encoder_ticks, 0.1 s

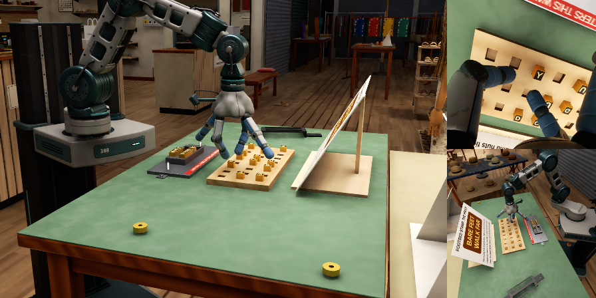R joints 27 -58 24 98 0 58 -59, 549 136 70, 0 0 -100, -1 100 0, 28, tips 0 -23 158, 124 0 138, 0 23 157, -124 0 138. Torso joints 577. Base. Camera 1358 -717 400, -68 69 -27, 71 70 0
2352,1383,2322,3165,2047,2706,1377,28,0,-23,158,124,0,138,0,23,157,-124,0,138,577,0,0,2048

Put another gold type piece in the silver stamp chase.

2306,1474,2370,3092,2053,2727,1617,28,0,-24,158,124,0,138,0,23,157,-124,0,138,577,0,0,2048
